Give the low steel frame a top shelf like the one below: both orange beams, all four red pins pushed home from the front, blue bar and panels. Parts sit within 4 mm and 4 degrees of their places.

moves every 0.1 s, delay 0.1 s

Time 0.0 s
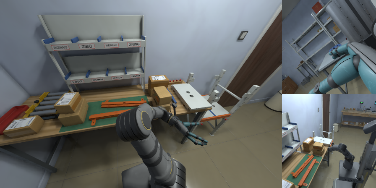C539 R571605309598500481481490402081t513490603i518589604m503590605e495563293

hold
R500497501
R500490501e500491500
R501481501e500481500
R501472500e501473499
R501468500e502470497
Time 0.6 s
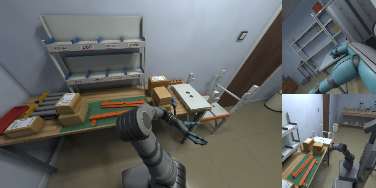C539 R571604309598500481481490402081t513490603i518589604m503590605e495562292

R500469500e502471497
R500472500e500473499
R500478501e498476503
R500486501e497483505
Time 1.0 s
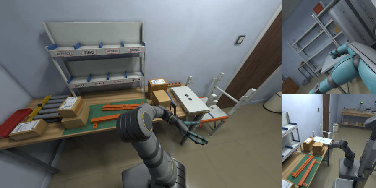C539 R571603309598500481481490402081t513490603i518589604m503590605e496562292

hold
hold
hold
R508500506501495500500t500501501i500499501m500498500
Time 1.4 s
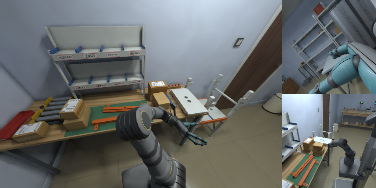C539 R571605309598500481481490402081t513490603i518589604m503590605e495563293

R516501513503490499500t500507501i500493501m500493500
R526503520505484498500t500511501i500488501m500488500
R533505524506481497500t500508501i500490500m500488500
R542508525505478499500t500506500m500495500
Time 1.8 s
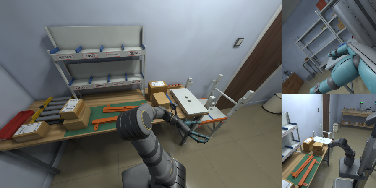C539 R575605313600499490490493401074t513496604i518581607m503583605e495563293

R550511524504477502500t500504500i500500499m500497500
R556516521502477506500t500504500i500499500m500498500
R558522517501478509500t500514500i500492500m500494499
R556527512500479511500t500501500i500499500m500499500
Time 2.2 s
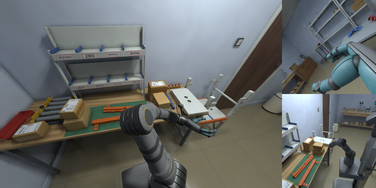C539 R591609322599500515515499401061t513502605i518576605m503576605e498563298

R553530508499480514500i500502500m500501500
R547533504499482516500e516504519
R541535502500483518500e516504518
R532536501501484518500e516503515
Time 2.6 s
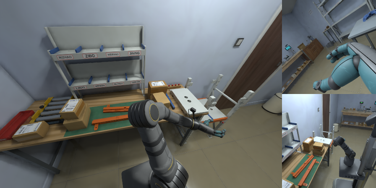C539 R609619326592513538538502407058t513505605i518575606m503575605e503564304

R524536501502485519500t500499500
R517535501502486520500
R512534501503487521500
R507533501503488521500
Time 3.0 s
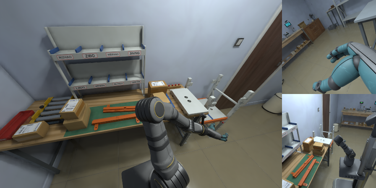C539 R618631327579531553552513416060t513503605i518576606m503576605e510565309

R503531503504488521500
R498529505503488521500
R495526507503488521500
R491524508503489521500
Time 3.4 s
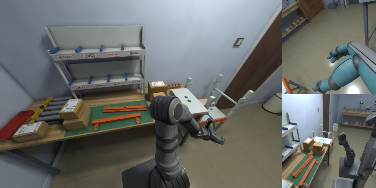C539 R619643328561545565558531424060t513503605i518576606m503576605e523558304

R488522508503489521500
R484520509502490521500
R481518510500490522500
R478516510499491522500
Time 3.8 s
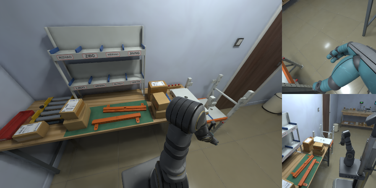C539 R615652330540556573557548433060t513503605i518576606m503576605e533554295

R476515510498492522500
R474513510497492522500
R471512510495493522500
R469509510493494522500
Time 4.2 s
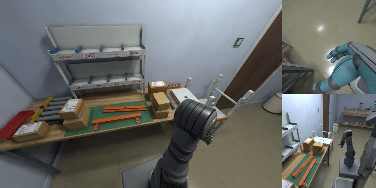C539 R606657334517564575549560437060t513503605i518576606m503576605e537554292

R468508510491495521500
R467506510489495520500
R466505510487495520500
R464502510485496518500e496504513
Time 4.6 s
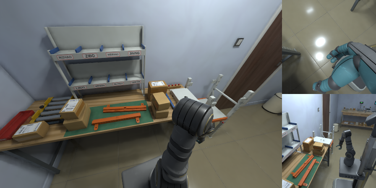C539 R595661337495572569537565434060t513503605i518576606m503576605e536555295

R462499510484497517500
R460497511482498515500
R459495511481498514500
R457493513480497512500
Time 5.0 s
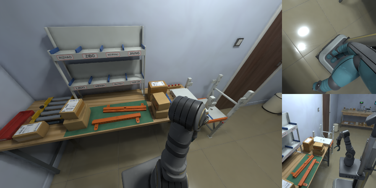C539 R582662340477581555527559424060t513503605i518576606m503576605e534556299

R456491513479497510500
R453489514478497508500
R449487514477497505500
R445485514477496503500
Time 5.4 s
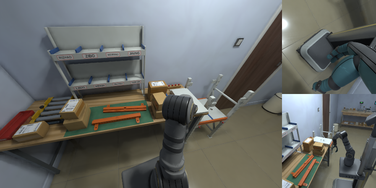C539 R566659343465588533523542412060t513503605i518576606m503576605e530559305

R442484513477496501500
R440484512478495500500
R440484510479495499500
R448486507483495498500
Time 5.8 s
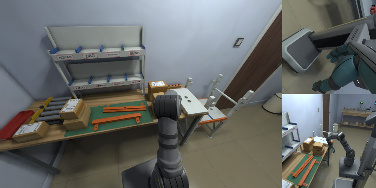C539 R547654347462592507526518405060t513503605i518576606m503576605e523563310

R459489504487496498500
R476494502493497499500
R489497501
hold
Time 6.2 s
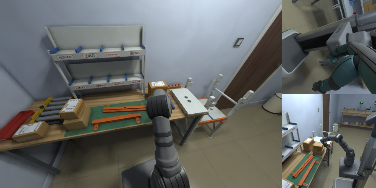C539 R532650348465593489532501405060t513503605i518576606m503576605e517566313

hold
hold
B501502500
B505508498
B511516496
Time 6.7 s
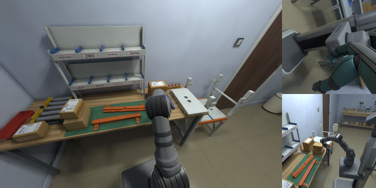C539 R531650349464593488532500405060t513503605i518576606m503576605e516566313

B517525494
B522534492
B527541490
B532547489
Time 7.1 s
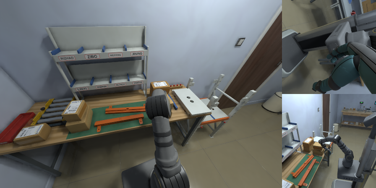C539 R531650349464593488532501405060t513503605i518576606m503576605e516566313

B536552488
R499500501499500500500 B538557487
B540560486
B541561486
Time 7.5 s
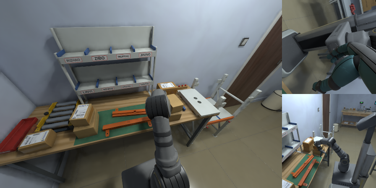C539 R531650348464593488532500405060t513503605i518576606m503576605e516566313

B541561486
B540559486
B538557487
B535552488
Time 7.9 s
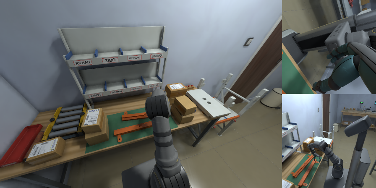C539 R531650348464593488532500405060t513503605i518576606m503576605e517566313

B532547489
B527541490
B522534492
B517525494
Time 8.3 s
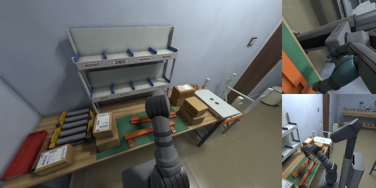C539 R531650348464593488532500405060t513503605i518576606m503576605e517566313

B511516496
B505507498
hold
hold
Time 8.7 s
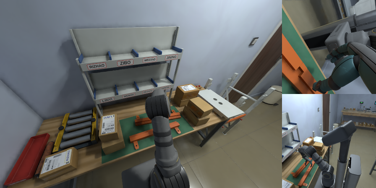C539 R531650348465593488532500405060t513503605i518576606m503576605e517566313

hold
hold
R499512501
R499525503
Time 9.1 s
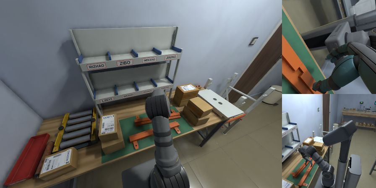C539 R531650348464593488532500405060t513503605i518576606m503576605e517566313

R498540504
R498546505
R498544503
R497538502
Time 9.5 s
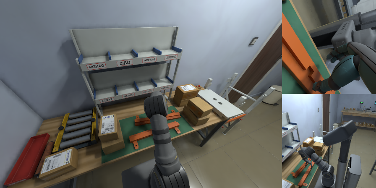C539 R530661350464593487532499405060t513503605i518576606m503576605e515572319

R497529501
R497522500
R498513500
hold
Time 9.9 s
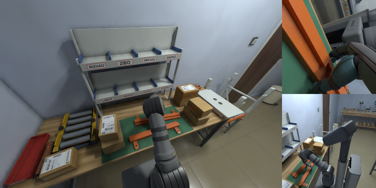C539 R529672350464593487532500405060t513503605i518576606m503576605e515578323

hold
R500500500t500502500i500498500m500497500
Rt500505500i500496500m500495500
Rm500495500
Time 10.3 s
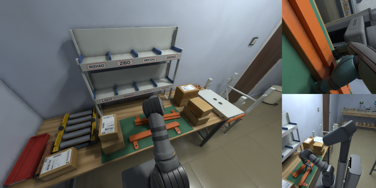C539 R529674350464593488532500405058t513504605i518575606m503574605e514579324

Rt500504500i500496500m500495500
Rt500504500i500496500m500495500
Rt500504500i500496500m500495500
Rt500504500i500496500m500495500
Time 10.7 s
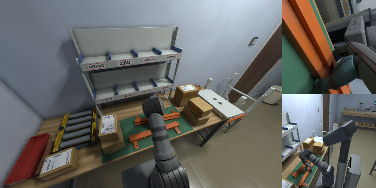C539 R529674350464593488532500405048t513509605i518570606m504568605e514579324

Rt500499500i500495500m500501500
Ri500495500m500501500
Rt500504500i500498500m500498500
Rt501515498i500493499m500494499
Rt501524496i500488498m500492498
R500498500t502525495i500486497m500492498
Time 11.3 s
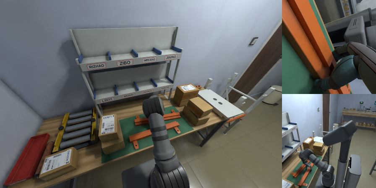C539 R529674350464593488532500405044t513509605i518566606m504567605e514578324

R501488500t502525495i499485497m500490498
R501476500
R501463500t501525495
R500454499i500485497
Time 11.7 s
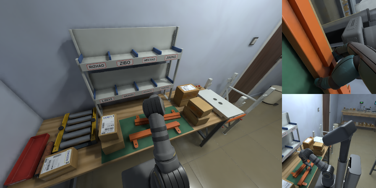C539 R529670350464593488532500405042t514511605i517566605m503566605e514577322

R501444500
R501436500
R501432500
R500433500
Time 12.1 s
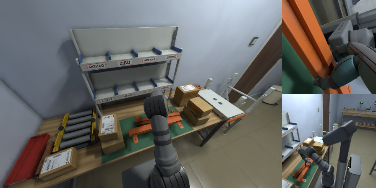C539 R529651350464593488532500405042t514511605i518566605m503566605e515569316

R500442500500500500500
R501455500
R501473500
R500487500
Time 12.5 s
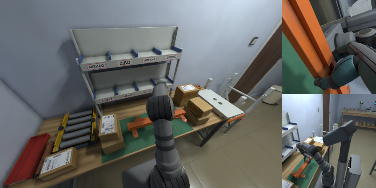C539 R529633350465593488532500405042t514511605i518566605m503566605e517562308

Rt499525495
R500498500
hold
B500499500
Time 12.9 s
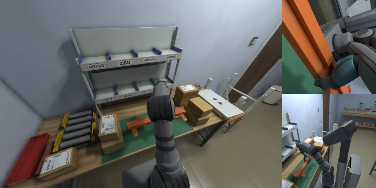C539 R529631350465593488532500405042t513511605i518566605m503566605e518562307

B500493500
B500480500
B500465500
R504500501 B500452500
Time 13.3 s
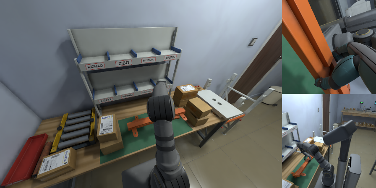C539 R530631350465593488532500405042t513511605i518566605m503566605e517561307

R503499501 B500443500
B500437500
B500435500
B500436500
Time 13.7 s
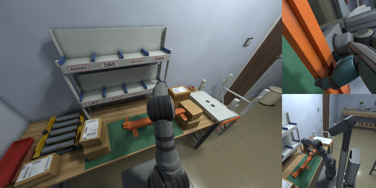C539 R529631350465593488532500405042t513511605i518566605m503566605e514562306

B500442500
B500451500
B500463500
B500476500
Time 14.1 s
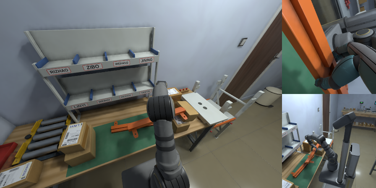C539 R529631350464593488532500405042t512511605i518566605m503566606e515562306

hold
hold
B500500500
B500498500
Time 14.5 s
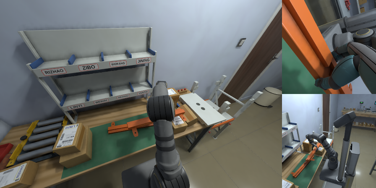C539 R529631350465593488532500405042t512511605i518566605m503566606e518562307

B500496500
B500494500
B500493500
B500493500
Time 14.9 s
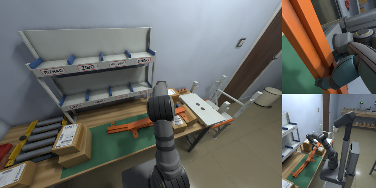C539 R529631350465593488532500405042t512511605i518566605m503566606e517562307

B500493500
Rt502525495 B500492500
B500490500
B500490500
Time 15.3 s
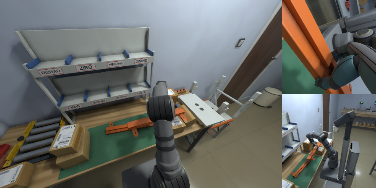C539 R529631350465593488532500405042t512511605i518566605m503566606e517562307

B500489500
B501489500
B501489500
B500489500
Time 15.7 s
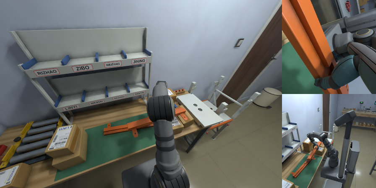C539 R529631350465593488532500405042t513511605i518566605m503566606e517562307

B499488500
B500488500
B500489500
B500489500
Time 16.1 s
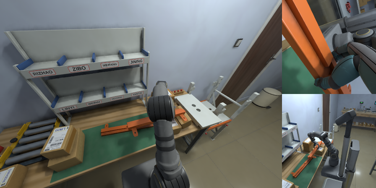C539 R529631350464593488532500405042t513511605i518566605m503566605e517562307

B500489500
B500489500
B500490500
B500491500
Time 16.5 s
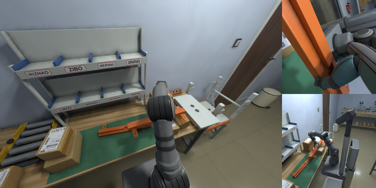C539 R529631350465593488532500405042t513511605i518566605m503566606e517562307

B500492500
B500492500
B500493500
B500494500
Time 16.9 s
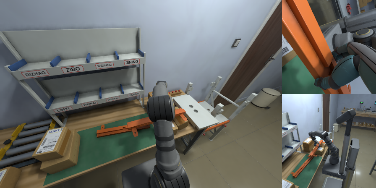C539 R529631350465593488532500405042t513511605i518566605m503566605e517562307

B500496500
B500497500
B500497500
hold
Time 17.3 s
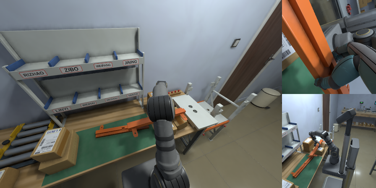C539 R529631350465593488532500405042t513511605i518566605m503566606e517562307

hold
hold
hold
B500499500
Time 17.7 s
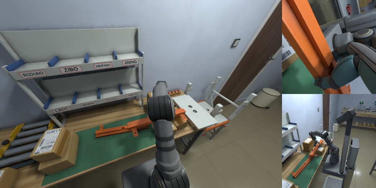C539 R529631350465593488532500405042t513511605i518566605m503566605e518562307

hold
B500498500
B500498500
B500497500
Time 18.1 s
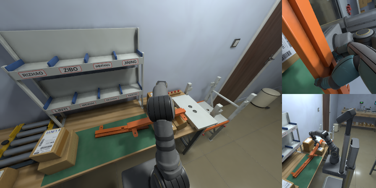C539 R529631350465593488532500405042t513511605i518566605m503566606e517562307

B500497500
B500496500
B500496500
B500496500
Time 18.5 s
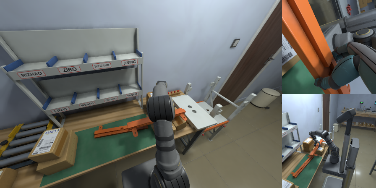C539 R529631350465593488532500405042t513511605i518566605m503566605e517562307

B500496500
B500496500
B500495500
Rt500525494i499485497m501490497 B500495500
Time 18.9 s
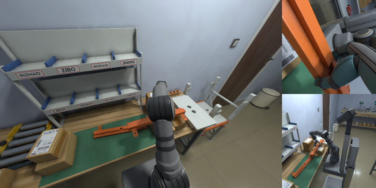C539 R529631350465593488532500405042t513511605i518566605m503566606e517562307

B500495500
B500495500
B500494500
B500494500
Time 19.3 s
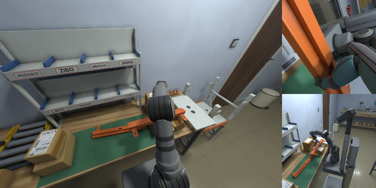C539 R529631350465593488532500405042t513511604i518566605m504566605e517562307

B500494500
B500494500
B500494501
B500494500
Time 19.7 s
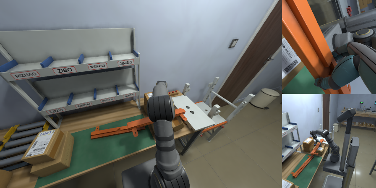C539 R529631350465593488532500405042t513511604i518566605m504566605e517562307

B500494500
B500494500
B500495500
B500495500
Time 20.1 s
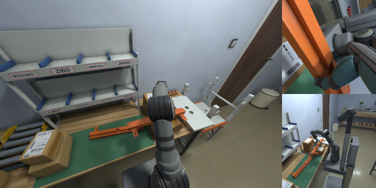C539 R529631350465593488532500405042t513511604i518566605m504566605e517562307

B500494500
B500494500
B500495500
B500495500
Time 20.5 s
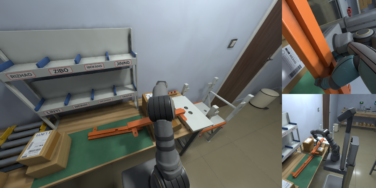C539 R529631350464593488532500405042t513511604i518566605m504566605e517562307

B500495500
B500495500
B500496500
B500496500
